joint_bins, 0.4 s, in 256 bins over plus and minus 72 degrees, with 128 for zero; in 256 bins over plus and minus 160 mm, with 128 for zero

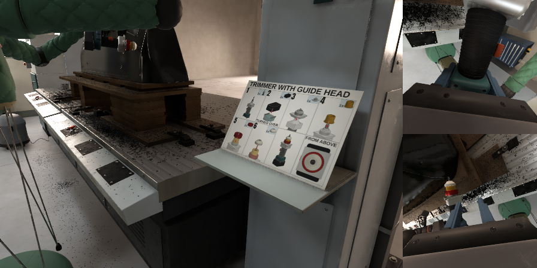R joints 92 31 -62 114 -91 98 104, 685 10 635, 27 27 -92, -32 -88 -35, 36. L joints 67 52 -47 118 -59 94 52, 608 175 524, -31 -55 -77, -20 -76 62, 64. Torso joints 771. Base. Camera 43 -1217 461, 65 69 -30, 73 -69 0

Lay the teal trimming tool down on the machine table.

125 144 128 136 128 131 123 84 128 114 117 130 111 131 122 125 129 128 128 128
